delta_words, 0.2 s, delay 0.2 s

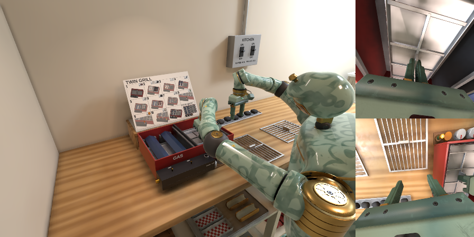R 310 428 913, 0 100 -1, -82 -1 -57, 63. L 111 527 870, -12 96 24, -89 0 -45, 5. Base. Camera 606, -2 43 90, 100 4 0

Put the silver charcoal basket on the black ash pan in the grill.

R right 0 L right 1 tipaway 0 open 16 B500500500
